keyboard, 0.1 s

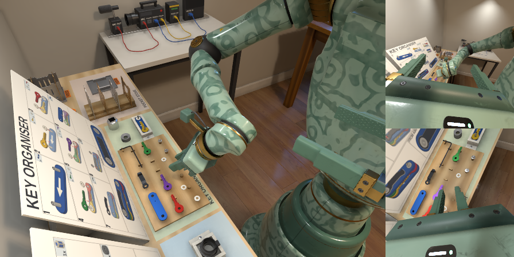R -34 513 414, -58 77 26, 41 -1 91, 25. L 179 223 236, -67 7 74, 74 12 66, 110. Base. Camera 577, 1 69 73, 100 -1 0

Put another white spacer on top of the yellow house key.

R> d13 f3 s19 q2
